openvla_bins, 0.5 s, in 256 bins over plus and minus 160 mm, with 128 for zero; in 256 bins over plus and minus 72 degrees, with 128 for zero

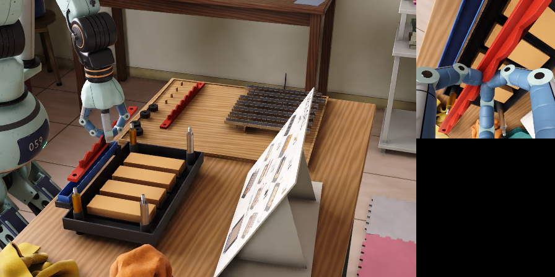R -226 1 1353, 4 88 48, 96 10 -27, 1, tips 0 -11 132, 6 5 131, -4 5 131. Base. Camera 1585, -1 -87 -48

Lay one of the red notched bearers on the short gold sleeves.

126 143 136 127 128 128 22 128 128 128 128 128 128 128 128 128 128 128 128
